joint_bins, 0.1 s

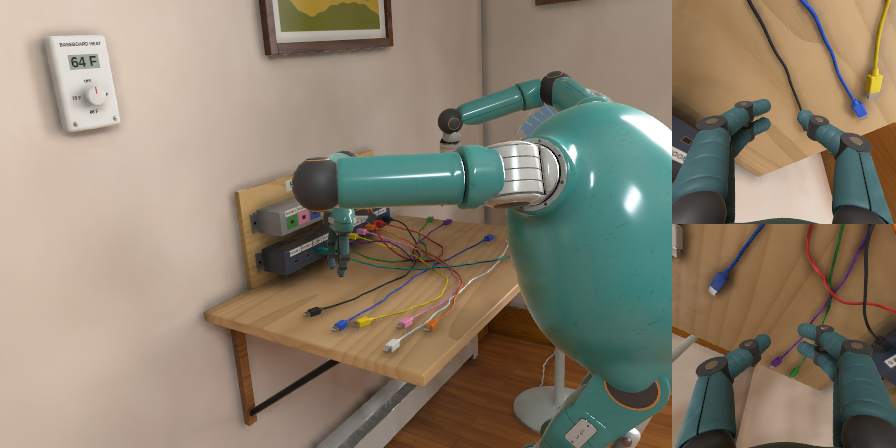R joints 112 79 -94 104 95 -75 4, 518 -302 124, 10 -7 -99, 72 69 2, 29, tips 0 -24 146, 12 23 147, -12 23 146. L joints 93 69 -72 111 83 -86 26, 492 226 91, 11 8 -99, -80 60 -4, 29, tips 0 24 145, 12 -22 147, -12 -23 146. Torso joints 433. Base. Camera -376 1142 553, 66 -70 -27, -74 -67 -9

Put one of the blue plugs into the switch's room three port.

128 128 128 128 128 128 128 60 128 128 128 128 128 128 128 128 128 125 134 129 134 128 129 139 60 128 128 128 128 128 128 128 128 128 128 128 128 128
